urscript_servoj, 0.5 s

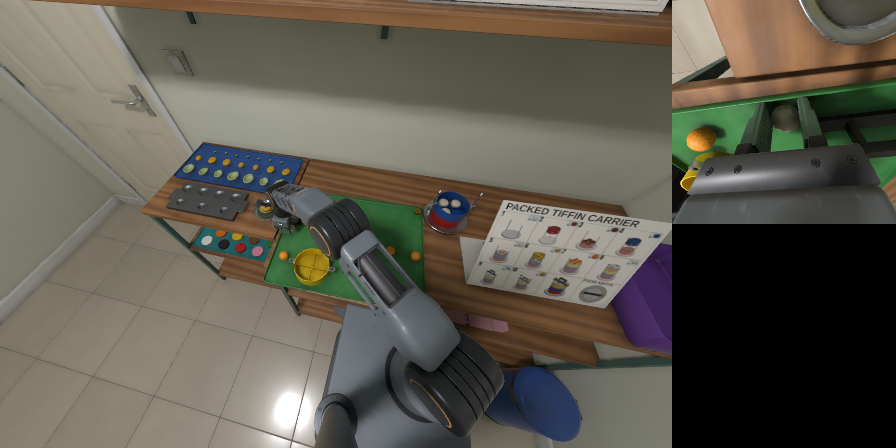R joints -52 68 56 2 53 -44, 430 487 26, 0 6 -100, 100 9 1, 34. Torso joints 547. Base. Head 14 55. Camera 9 185 744, 55 14 -82, 25 -97 0
servoj([-0.9111, 1.1943, 0.9724, 0.0417, 0.9278, -0.7759])
rq_move(162)
set_torso([0.547])
set_base([0.000, 0.000, 0.0000])
set_head([0.2528, 0.9679])

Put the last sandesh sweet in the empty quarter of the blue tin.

servoj([-0.8981, 1.1229, 1.0376, 0.0422, 0.9347, -0.7888])
rq_move(172)
set_base([0.000, 0.000, -0.0001])
